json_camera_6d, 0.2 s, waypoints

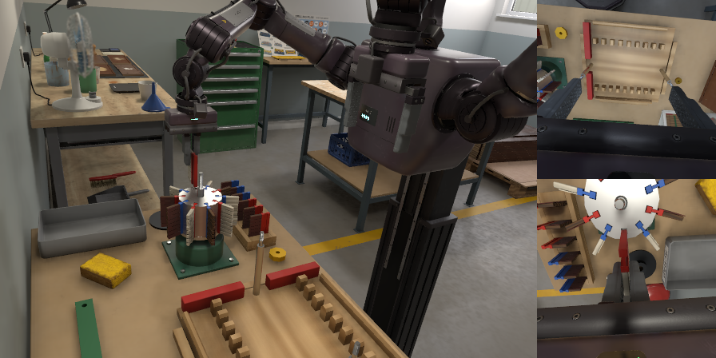R -185 -47 956, -9 90 43, -88 13 -45, 7. L 166 -75 628, -9 90 43, 46 42 -79, 110. Base. Camera 609, 9 -90 -43
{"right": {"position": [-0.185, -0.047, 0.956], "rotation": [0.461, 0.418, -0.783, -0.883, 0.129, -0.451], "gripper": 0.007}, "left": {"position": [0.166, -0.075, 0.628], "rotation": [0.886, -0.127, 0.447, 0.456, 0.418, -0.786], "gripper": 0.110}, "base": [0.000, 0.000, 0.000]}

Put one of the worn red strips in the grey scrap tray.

{"right": {"position": [-0.186, -0.047, 0.955], "rotation": [0.462, 0.418, -0.783, -0.883, 0.128, -0.452], "gripper": 0.000}, "left": {"position": [0.166, -0.075, 0.628], "rotation": [0.886, -0.127, 0.447, 0.456, 0.417, -0.786], "gripper": 0.110}, "base": [0.000, 0.000, 0.000]}
